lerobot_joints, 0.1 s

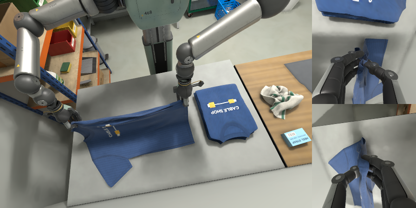R joints 76 83 -86 90 -67 -4 -83, 493 -571 993, 22 0 -97, -97 0 -22, 2, tips 0 -8 144, 23 4 145, 0 12 147, -23 6 145. L joints 102 15 -116 109 -65 -10 1, 501 38 995, 23 -1 -97, 97 -2 23, 6, tips 0 9 142, 23 -9 145, 0 -14 146, -23 -11 145. Torso joints 849. Base. Camera 817 -100 1709, -43 -1 -90, 18 98 -10
{"right_j1.pos": 76.1, "right_j2.pos": 83.1, "right_j3.pos": -86.3, "right_j4.pos": 90.4, "right_j5.pos": -66.9, "right_j6.pos": -3.6, "right_j7.pos": -83.3, "right_grip.pos": 2, "right_thumb_x.pos": 0.0, "right_thumb_y.pos": -8.2, "right_thumb_z.pos": 143.6, "right_index_x.pos": 23.0, "right_index_y.pos": 4.2, "right_index_z.pos": 144.9, "right_middle_x.pos": 0.0, "right_middle_y.pos": 11.8, "right_middle_z.pos": 147.1, "right_ring_x.pos": -23.0, "right_ring_y.pos": 6.2, "right_ring_z.pos": 145.2, "left_j1.pos": 101.6, "left_j2.pos": 14.7, "left_j3.pos": -116.2, "left_j4.pos": 108.5, "left_j5.pos": -64.6, "left_j6.pos": -9.8, "left_j7.pos": 1.0, "left_grip.pos": 5, "left_thumb_x.pos": 0.0, "left_thumb_y.pos": 9.4, "left_thumb_z.pos": 142.4, "left_index_x.pos": 23.0, "left_index_y.pos": -9.3, "left_index_z.pos": 145.1, "left_middle_x.pos": 0.0, "left_middle_y.pos": -14.0, "left_middle_z.pos": 146.3, "left_ring_x.pos": -23.0, "left_ring_y.pos": -10.6, "left_ring_z.pos": 145.4, "t1.pos": 849.1, "forward.pos": 0.0, "left.pos": 0.0, "turn_left.pos": 0.0}

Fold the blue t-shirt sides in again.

{"right_j1.pos": 73.3, "right_j2.pos": 85.8, "right_j3.pos": -87.5, "right_j4.pos": 93.5, "right_j5.pos": -61.2, "right_j6.pos": -4.3, "right_j7.pos": -83.2, "right_grip.pos": 0, "right_thumb_x.pos": 0.0, "right_thumb_y.pos": -0.9, "right_thumb_z.pos": 140.3, "right_index_x.pos": 23.0, "right_index_y.pos": 4.0, "right_index_z.pos": 144.9, "right_middle_x.pos": 0.0, "right_middle_y.pos": 4.2, "right_middle_z.pos": 144.7, "right_ring_x.pos": -23.0, "right_ring_y.pos": 3.5, "right_ring_z.pos": 144.1, "left_j1.pos": 99.9, "left_j2.pos": 14.2, "left_j3.pos": -117.4, "left_j4.pos": 110.8, "left_j5.pos": -64.0, "left_j6.pos": -14.5, "left_j7.pos": 3.5, "left_grip.pos": 0, "left_thumb_x.pos": 0.0, "left_thumb_y.pos": 4.4, "left_thumb_z.pos": 140.4, "left_index_x.pos": 23.0, "left_index_y.pos": -7.8, "left_index_z.pos": 144.2, "left_middle_x.pos": 0.0, "left_middle_y.pos": -8.2, "left_middle_z.pos": 144.3, "left_ring_x.pos": -23.0, "left_ring_y.pos": -9.2, "left_ring_z.pos": 144.2, "t1.pos": 849.2, "forward.pos": 0.2, "left.pos": 0.0, "turn_left.pos": 0.0}
